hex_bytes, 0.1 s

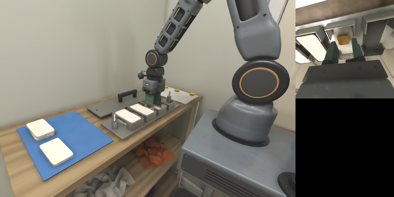R 41 251 579, 0 100 0, 65 0 76, 36. Base. Camera 1164, 3 38 92, 100 -7 0

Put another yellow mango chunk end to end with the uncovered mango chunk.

7E38CC76C7FF7FE7C6910800800800
